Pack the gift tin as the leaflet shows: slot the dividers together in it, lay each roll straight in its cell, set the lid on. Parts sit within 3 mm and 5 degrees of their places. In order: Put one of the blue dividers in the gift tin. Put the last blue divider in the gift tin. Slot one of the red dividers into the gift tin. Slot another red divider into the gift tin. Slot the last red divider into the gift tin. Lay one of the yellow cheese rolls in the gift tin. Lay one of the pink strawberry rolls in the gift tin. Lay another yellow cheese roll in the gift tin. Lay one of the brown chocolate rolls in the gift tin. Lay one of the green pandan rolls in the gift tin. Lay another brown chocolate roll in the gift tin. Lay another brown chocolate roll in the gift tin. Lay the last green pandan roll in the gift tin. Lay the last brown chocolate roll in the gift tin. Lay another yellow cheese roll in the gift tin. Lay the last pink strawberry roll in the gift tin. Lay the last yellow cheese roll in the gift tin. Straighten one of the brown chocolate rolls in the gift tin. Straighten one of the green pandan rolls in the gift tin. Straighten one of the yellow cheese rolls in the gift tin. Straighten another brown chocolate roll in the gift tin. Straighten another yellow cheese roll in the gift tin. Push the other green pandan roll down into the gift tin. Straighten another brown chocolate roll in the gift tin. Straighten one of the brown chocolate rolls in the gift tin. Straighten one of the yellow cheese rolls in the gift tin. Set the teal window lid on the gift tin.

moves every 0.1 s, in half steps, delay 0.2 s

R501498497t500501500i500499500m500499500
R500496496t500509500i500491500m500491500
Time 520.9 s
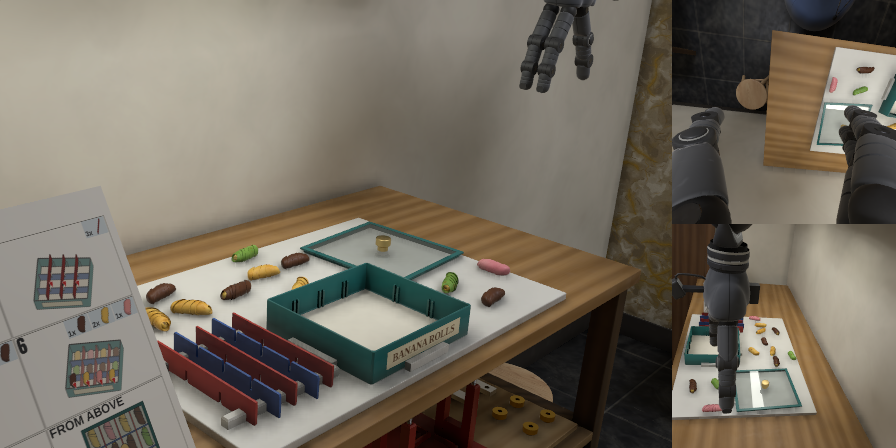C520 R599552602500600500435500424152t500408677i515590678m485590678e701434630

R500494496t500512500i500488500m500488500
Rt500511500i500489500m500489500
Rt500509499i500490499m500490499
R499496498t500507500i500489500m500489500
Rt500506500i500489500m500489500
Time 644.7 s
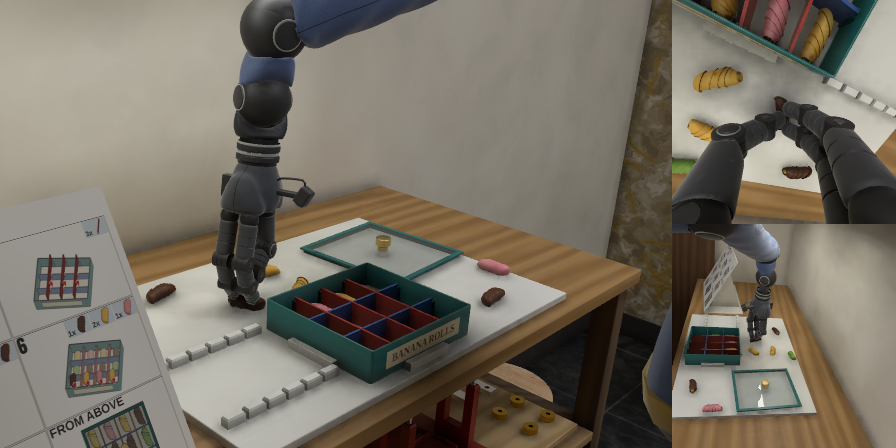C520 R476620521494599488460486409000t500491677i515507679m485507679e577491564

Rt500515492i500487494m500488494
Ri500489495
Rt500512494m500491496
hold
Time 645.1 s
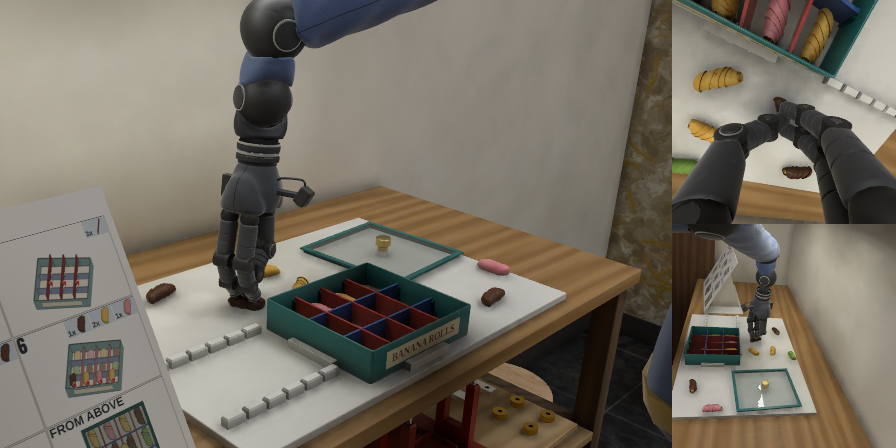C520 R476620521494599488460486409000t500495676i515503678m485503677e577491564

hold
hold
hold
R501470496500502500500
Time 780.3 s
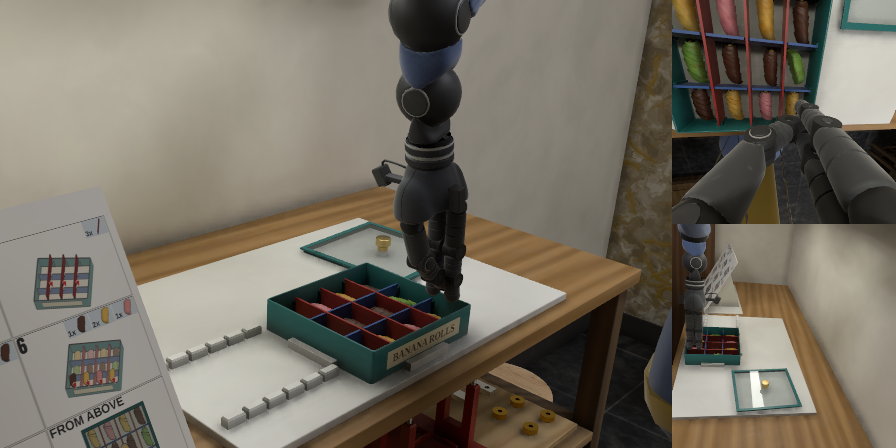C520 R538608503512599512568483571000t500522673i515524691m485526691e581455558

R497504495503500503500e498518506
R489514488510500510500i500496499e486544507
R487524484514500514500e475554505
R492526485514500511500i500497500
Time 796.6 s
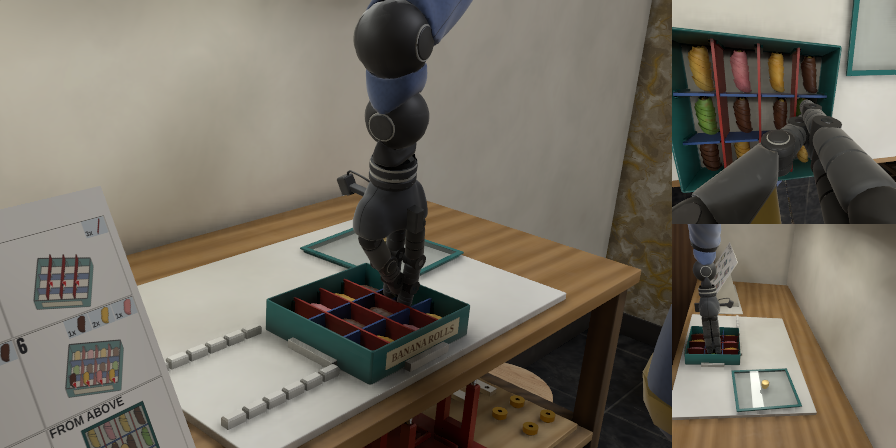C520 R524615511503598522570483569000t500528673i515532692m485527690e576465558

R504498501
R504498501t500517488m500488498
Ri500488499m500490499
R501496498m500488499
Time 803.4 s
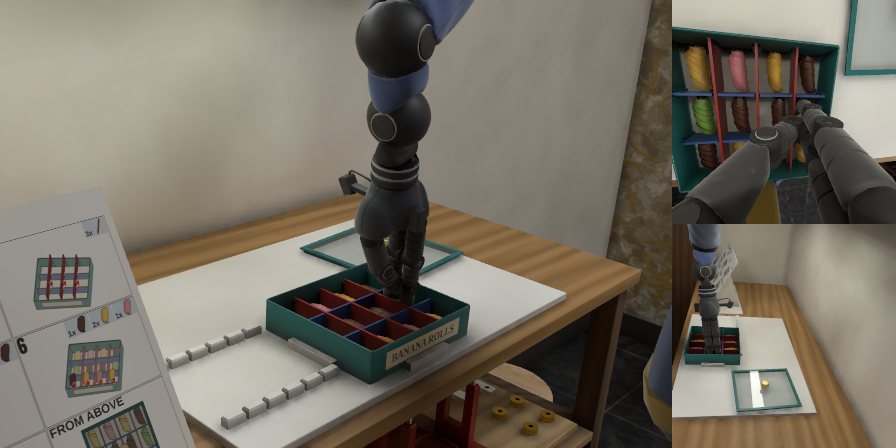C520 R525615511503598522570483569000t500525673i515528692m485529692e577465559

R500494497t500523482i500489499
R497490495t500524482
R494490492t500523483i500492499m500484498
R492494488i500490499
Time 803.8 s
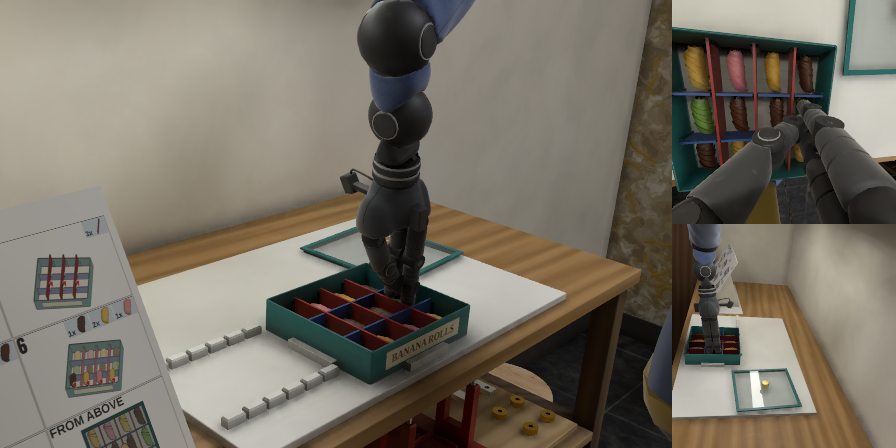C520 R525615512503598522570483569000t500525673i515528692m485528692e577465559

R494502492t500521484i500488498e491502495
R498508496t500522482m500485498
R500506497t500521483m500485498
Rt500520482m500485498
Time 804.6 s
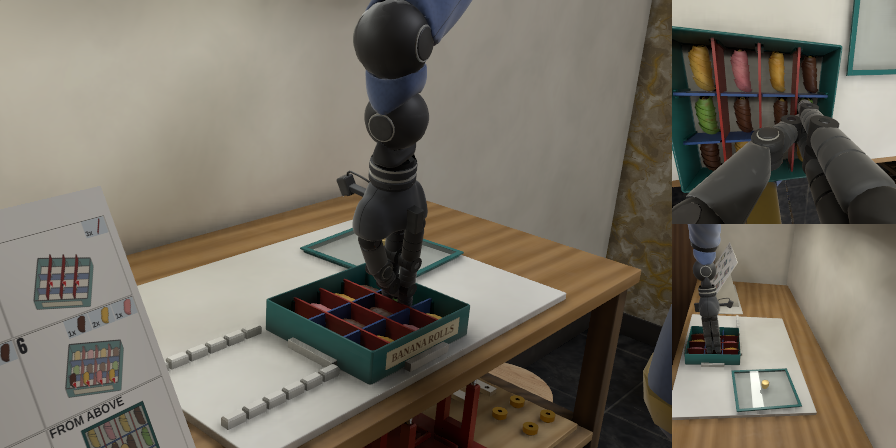C520 R524616511503598522570483569000t500524674i515528692m485528692e575465558

Rt500519481i500491499
Rt500522481i500491499m500488499
R499492494t500521484i500491499m500488498
R498486496t500524482i500491499m500488498
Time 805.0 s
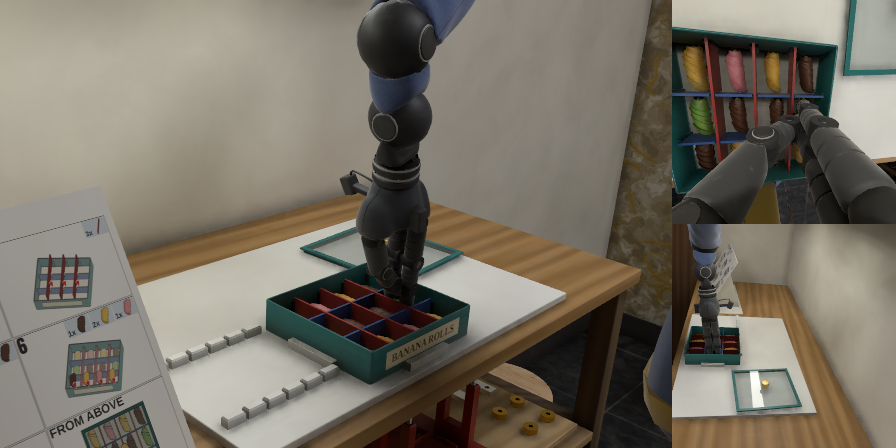C520 R525616512503598522570483569000t500523673i515527692m485526692e577465559

R500480500495500496500t500523483i500490499m500487498
R503476505492500491500t500524483m500490499
R506468508487500487500t500521485i500488499m500490499
R506466508486500486500t500522483i500489499
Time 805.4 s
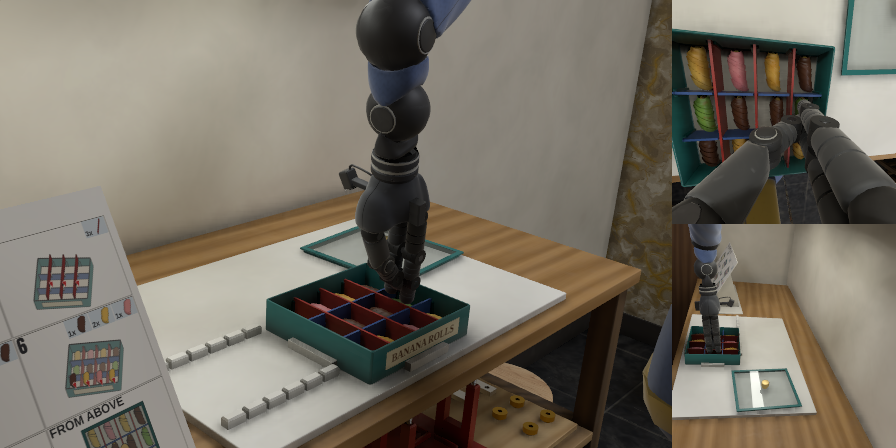C520 R525613512504598520570483569000t500525673i515528692m485526691e578463559

R505476507490500490500t500522481i500489499m500486498
R503490500i500490499
Rt500520482i500490499
Rt500521481
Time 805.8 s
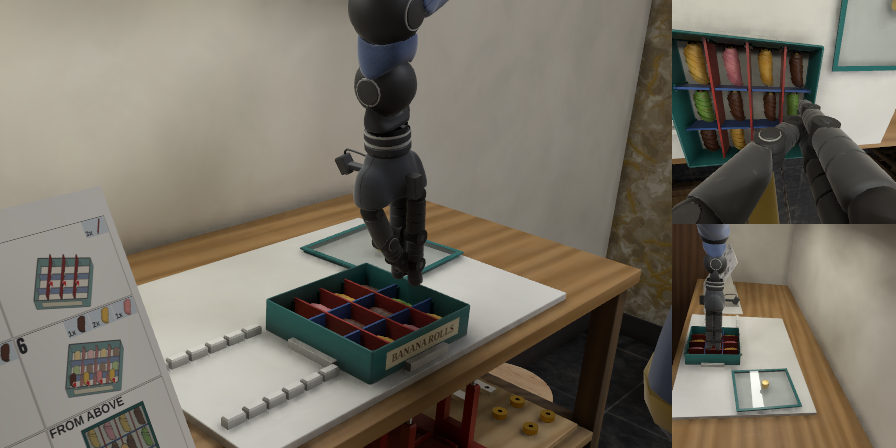C520 R527608514512598513569483571000t500525673i515529692m485529692e583460561

R496498502t500520481m500486498
R478496521t500519482m500487499
R457496540t500522479m500488499e497500497
R446498549t500519482i500492499e493502496
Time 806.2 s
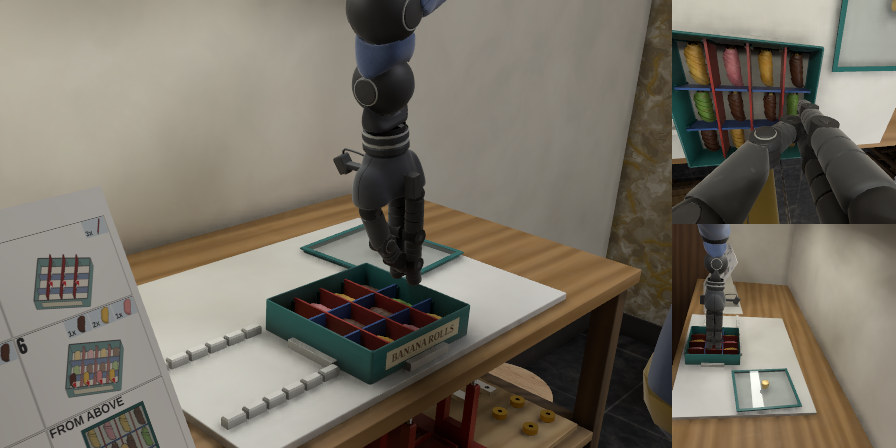C520 R526608514512598513569482571000t500523673i515528692m485527692e583460561

R452498546t500519482e491508498
R469498529e494508501
Re499506502
Rt500520482m500491499
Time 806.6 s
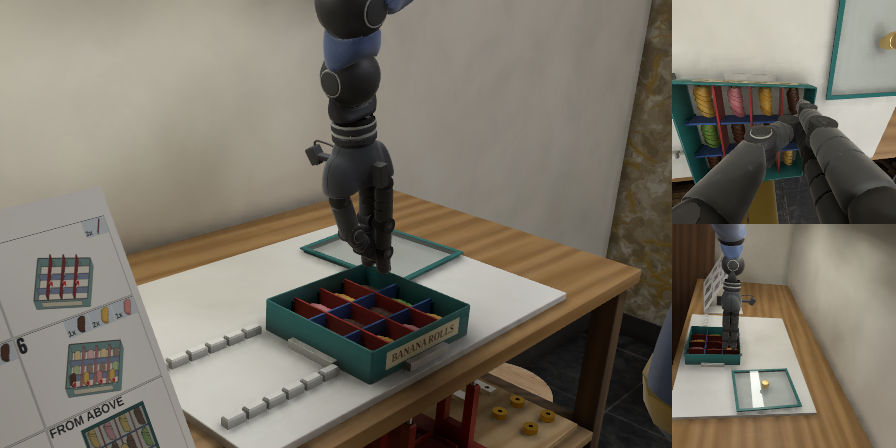C520 R516608524513598512569482571000t500522673i515527692m485525691e582460560

hold
Rt500521481
Rt500520482
R503504500505500504500t500521482
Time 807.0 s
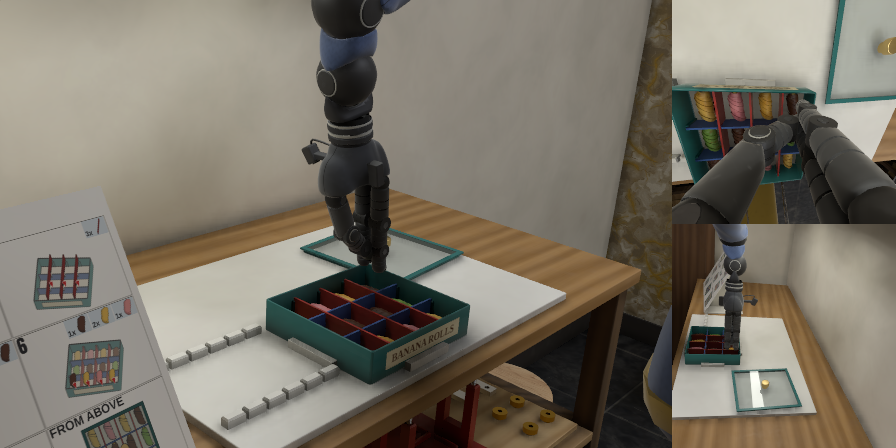C520 R515608525512598513569482571000t500521673i515526691m485524691e581461560

R507516504510500510500
R510524503513500513500
R512526502513500513500e507530514
R507522498510500510500e507540516
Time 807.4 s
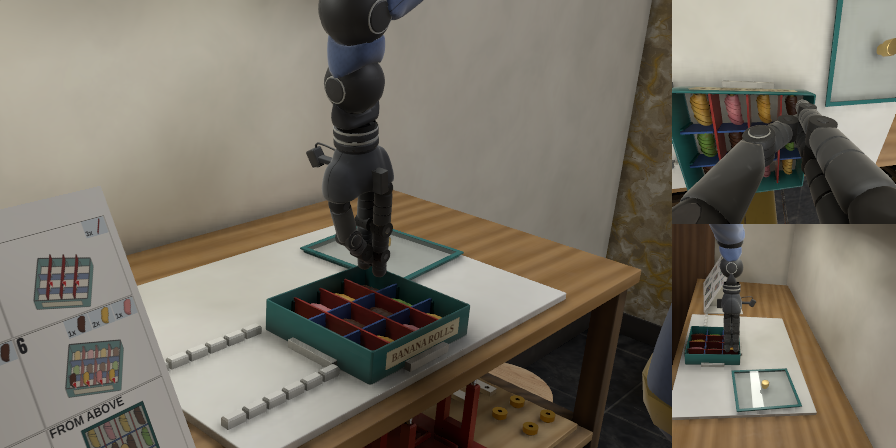C520 R516610525508598517569483570000t500521673i515526691m485524691e582461560

R503516500e510540516
R500508497e505534512
R500502497
Rt500521483m500491499
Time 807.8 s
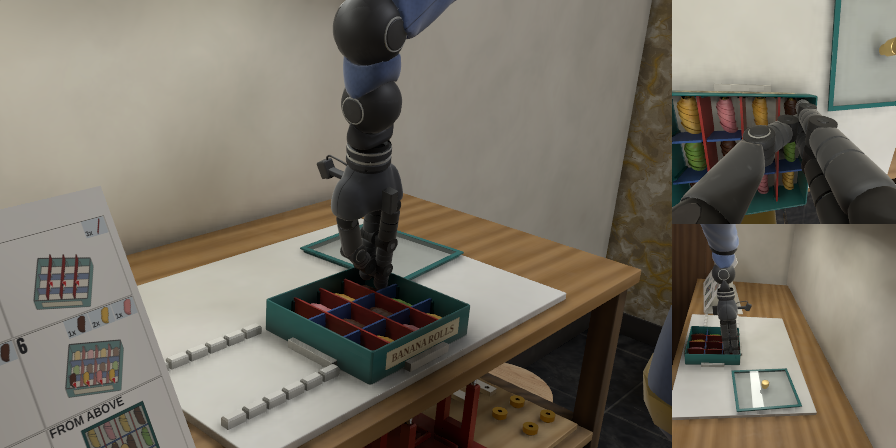C520 R517615526503598522570483569000t500521673i515526691m485524691e583467563

R499500494t500522484i500493499m500490499
Rt500523484i500492499
R498498496t500523485m500489498
R498496496i500491499m500486498
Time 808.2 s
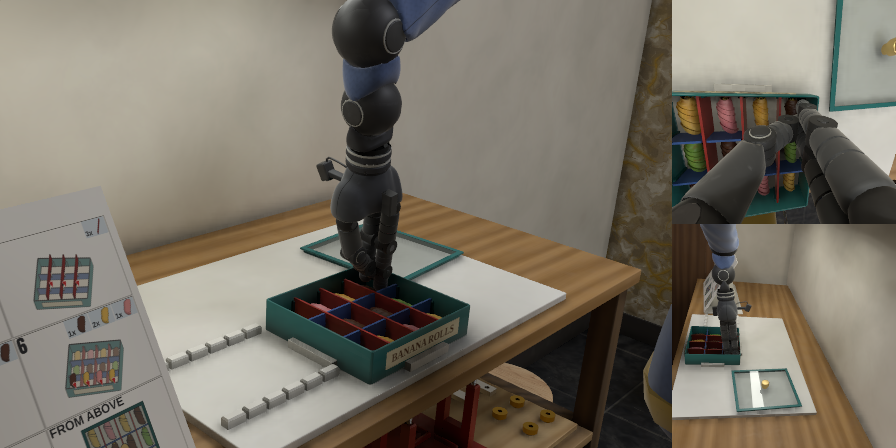C520 R517615526502598522570483569000t500522673i515526691m485525691e583469564

Rt500522485i500490499m500484498
R500494497t500525482i500489499m500484498
R501490498m500486498
R498484499500500497500t500523483m500485498
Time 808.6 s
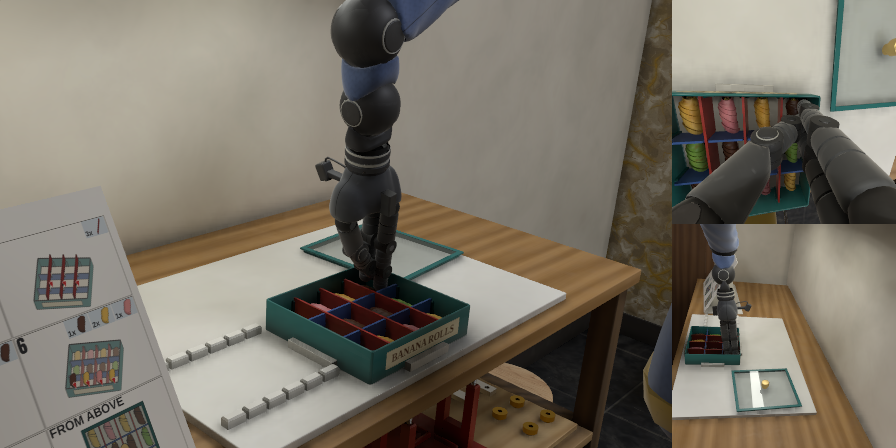C520 R516615525502598522570483569000t500524674i515528692m485526692e583469564

R495478496495500493500t500522484
R492472494490500490500t500521485m500483497
R492466494486500486500t500521484i500489499m500484498
R494470495487500487500t500520484m500486498
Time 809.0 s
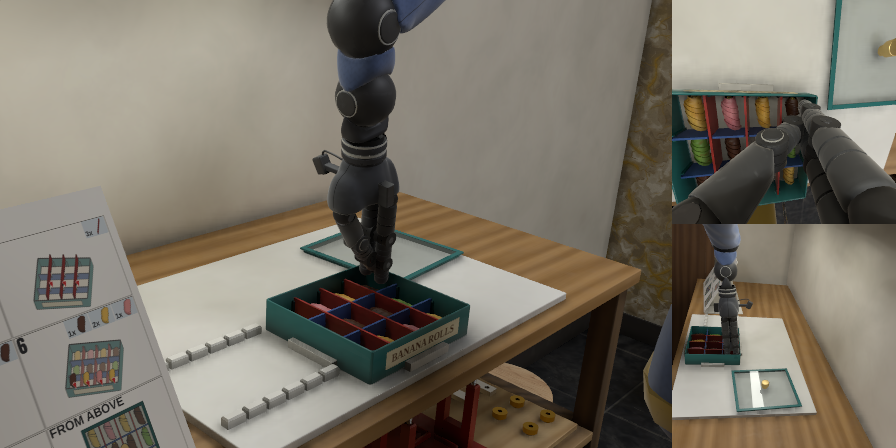C520 R516612525505598519570482569000t500526674i515529692m485528692e583468563

Rt500519484i500489499m500489499
R500494497t500519483i500490499m500485498
Ri500490499
Rt500519482
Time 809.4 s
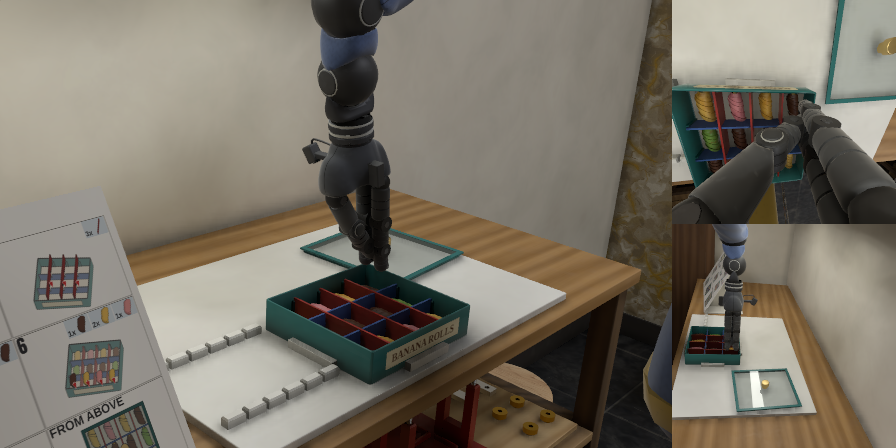C520 R515608525512598513569483571000t500526674i515530692m485529692e583466563

R501504498503500503500t500521481i500489499
R504518501510500510500t500519482i500490499m500487498
R509526502513500513500t500524477i500491499
R510526503513500513500t500520480i500492499m500489499
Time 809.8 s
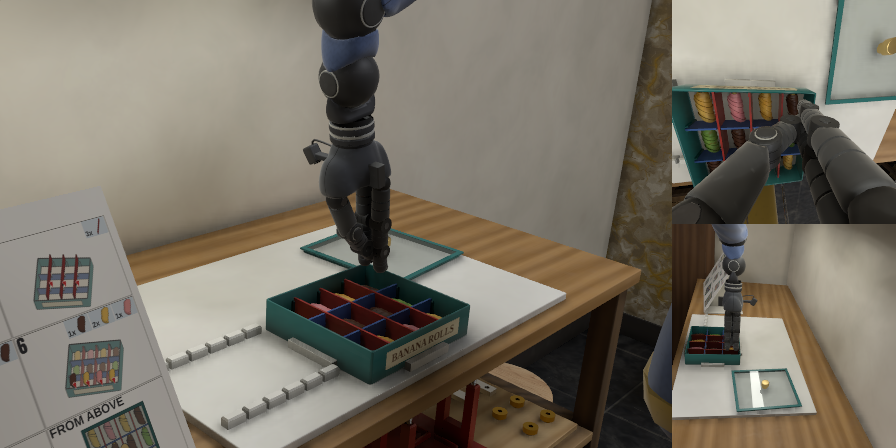C520 R515609525511598514569482570000t500524673i515528692m485527692e583466563

R507522501510500510500t500522479
R504518498t500519482
R501510496e494508498
hold
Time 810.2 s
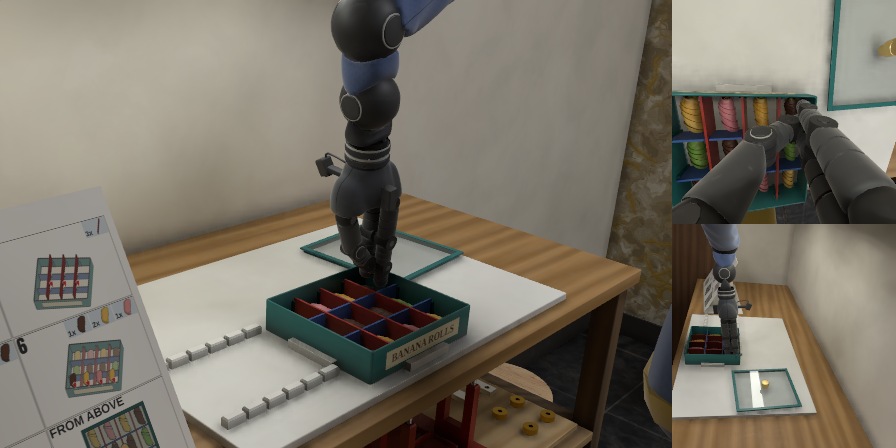C520 R517614526502598522570483569000t500522673i515527692m485525691e584469564

Rt500522483i500493499m500490499
R498498496t500522484i500492499m500488498
R497498495m500488498
R497498495t500522485i500491499
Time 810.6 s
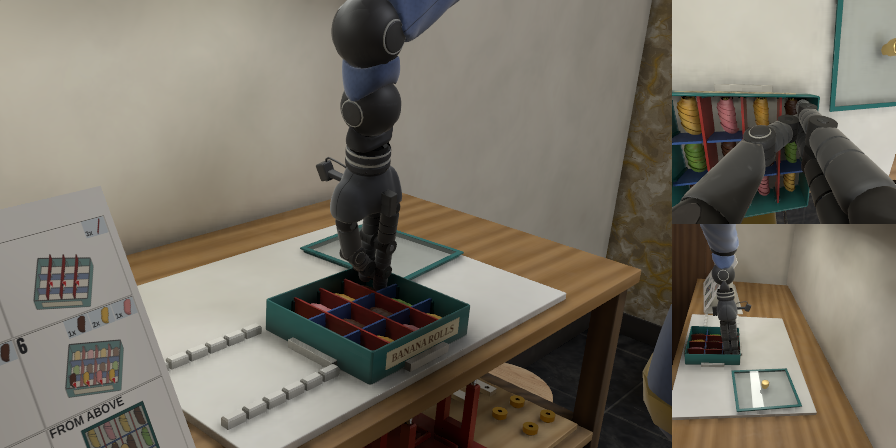C520 R517615526502598522570483569000t500522673i515526691m485524691e583469564

Rt500522485i500490499m500486498
Rt500521486i500489499m500487498
R500494497t500525482
R500488497t500524483
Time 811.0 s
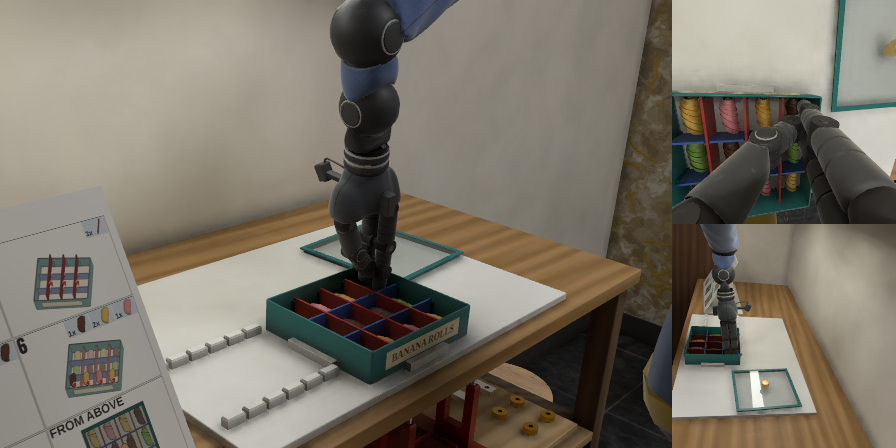C520 R516616525502598522570483569000t500524674i515528692m485526692e583470563

R500482497500500497500t500523483m500484498
R497478495495500493500t500522484i500488499
R494472495489500488500t500522485m500483497
R493466496486500486500t500521484i500488499m500484498
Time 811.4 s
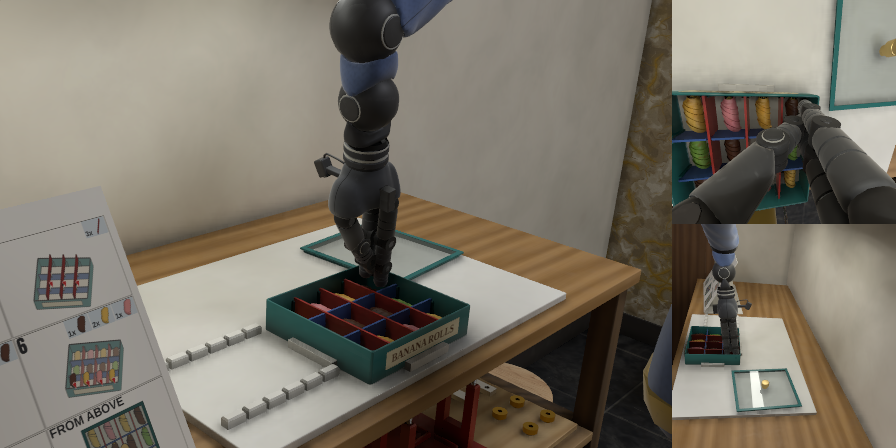C520 R516613525504598521570482569000t500526674i515529692m485528692e583468563

R496470499487500487500t500519485i500488498m500486498
Rt500517486i500488499m500489499
R500494497t500518484i500491499m500485498
Rt500520482i500489499m500484498
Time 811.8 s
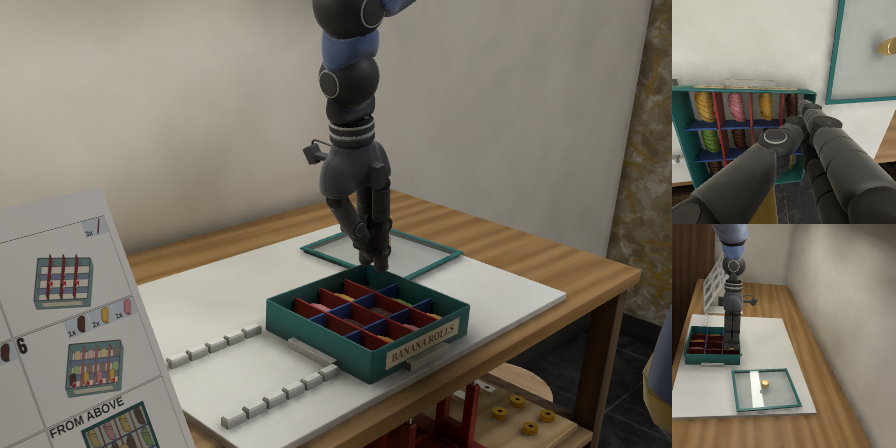C520 R515608525512598513569483571000t500526674i515529692m485529692e583466563

Rt500520481i500490499m500486498
R495504493495500496500i500489499m500489499
R486518486489500488500t500520481i500490499
R480526483486500483500t500520481m500491499
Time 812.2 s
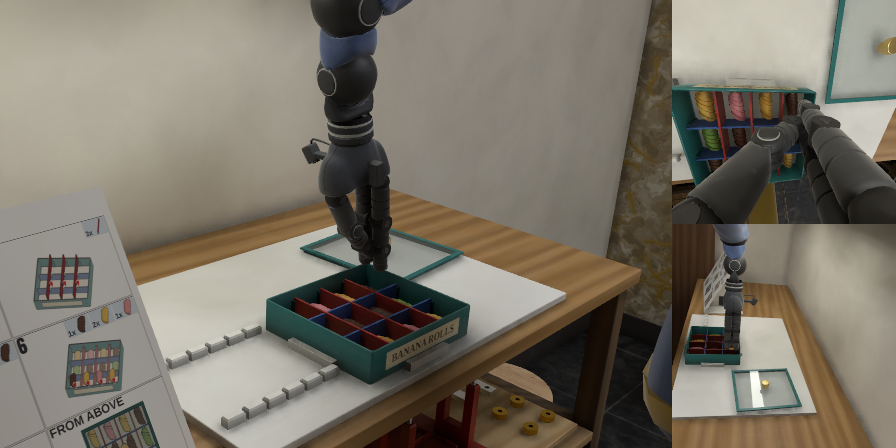C520 R515608524512598512569483571000t500525673i515530692m485527692e583466563

R482528487486500483500t500519481m500489499
R489524494489500488500
R497520497494500495500t500522479i500492499
R503514497t500520483i500492499m500489499
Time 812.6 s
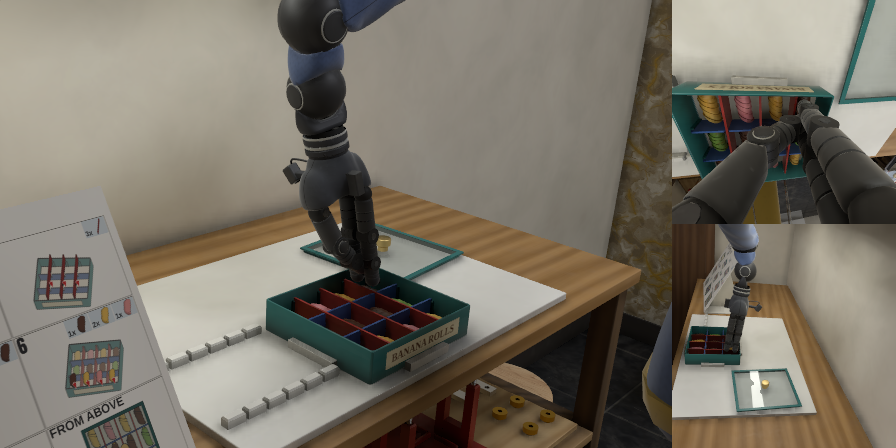C520 R512614522523597502567482572000t500523673i515528692m485526692e577471561

R501508496t500521484i500491499m500488498
Rt500522484i500490499
R500498497t500522485i500488499m500488498
R501498498i500485498m500490499
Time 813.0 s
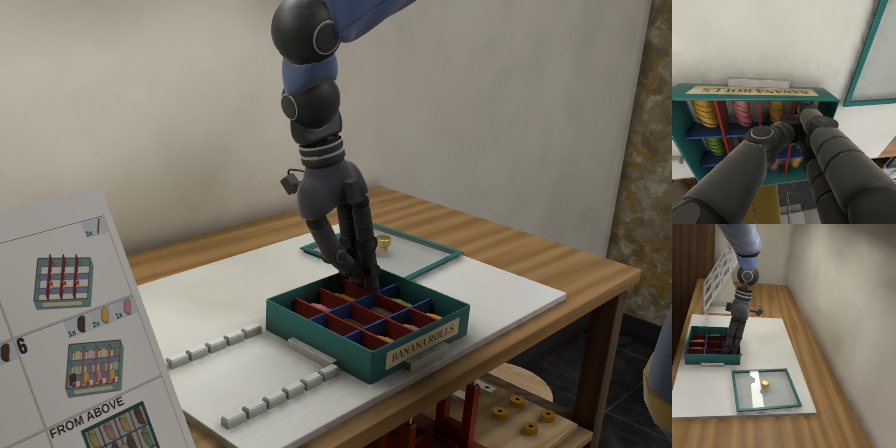C520 R512616522525597501566482573000t500523673i515528692m485526691e575474560

R503498500t500524482i500483498m500486498
R503498500t500524482i500481497m500489499
Rt500523483i500479497m500485498
R500494497t500522484i500477496m500486498
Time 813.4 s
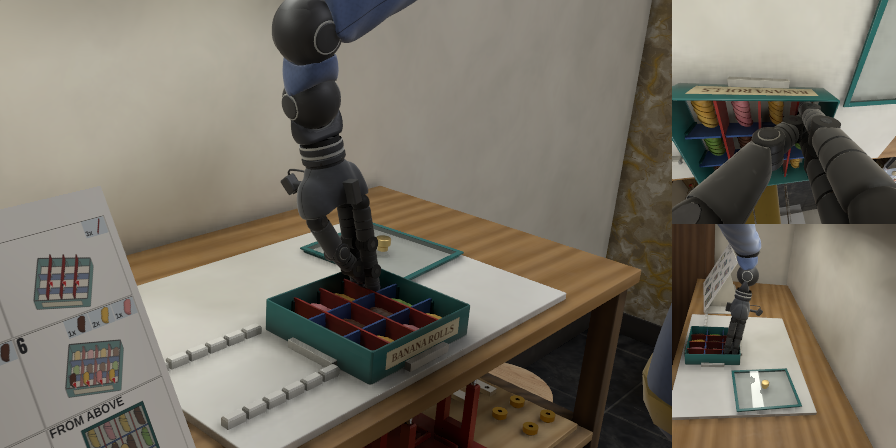C520 R512616522525597501566483573000t500526673i515529692m485528692e575474561

R500486497t500521484i500475495m500485498
R501478498503500503500t500521485i500472494e504484498
R507474501508500509500i500484497m500486498e516476503
R512470502514500514500i500485498
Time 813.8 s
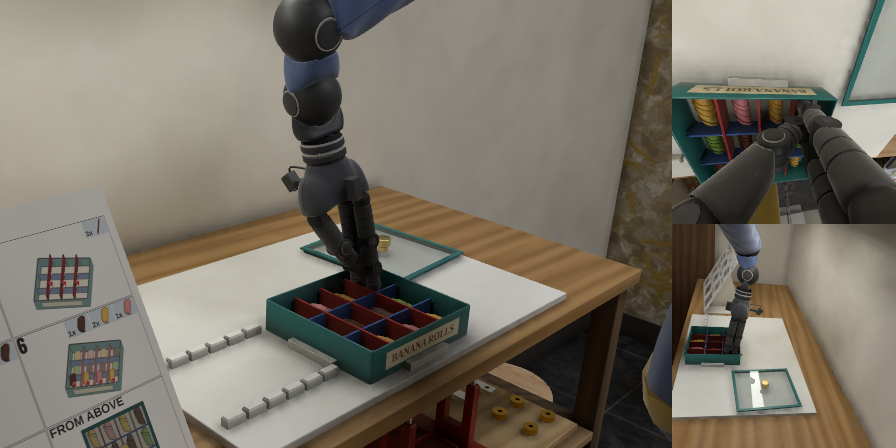C520 R513615522524597501566483573000t500526674i515527691m485528692e576474561

R516466506517500517500t500519487m500486498
R513470506516500516500t500517488i500484498m500488498
R507482504i500487498m500489498
Ri500487499
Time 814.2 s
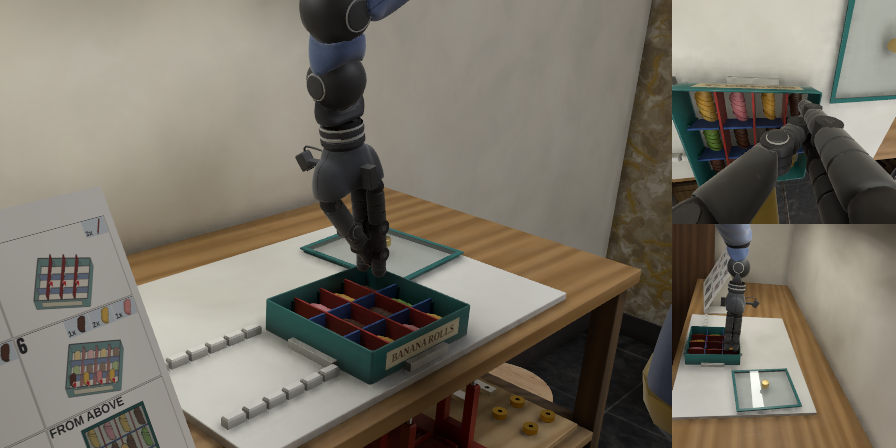C520 R515609524514598511568482571000t500528673i515530692m485529692e581467562

Rt500516488m500490499
Rt500516487i500486499
R504496495500520500500i500488499m500487499
R509494492500552500500t500517485i500489499m500491499
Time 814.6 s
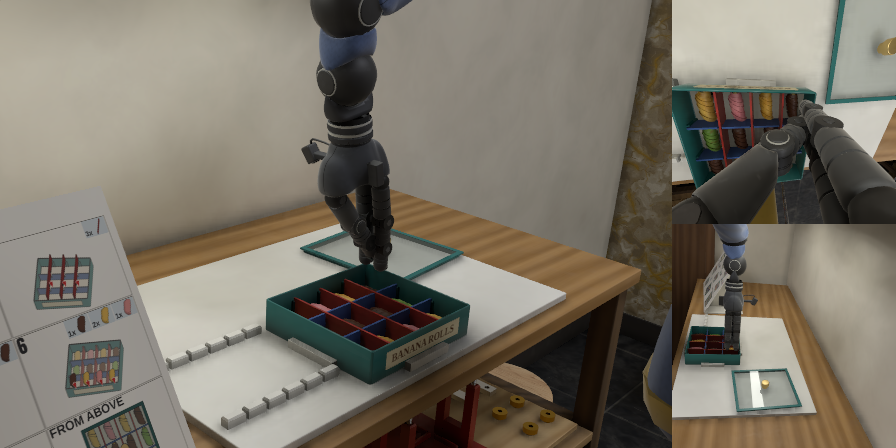C520 R515608524512598513569482571000t500528673i515531692m485528691e583465562

R512492492500576500500t500519483i500490499
R512492492500586500500t500519483m500490499e522526518
R510492490500588500500t500519482m500492499
R510494490500586500500t500521480
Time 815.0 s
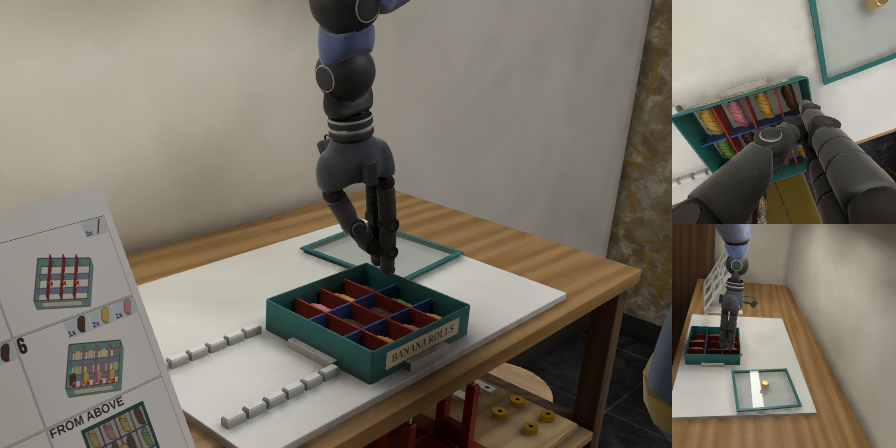C520 R517607523516598507591483538000t500526673i515531692m485528691e585468564

R512494489500586500500m500491499
R513494490500586500500t500522478m500493499e534516518
R513496490500586500500t500517483m500494499e534496512
R513496490500586500500t500518481m500493499e544504519
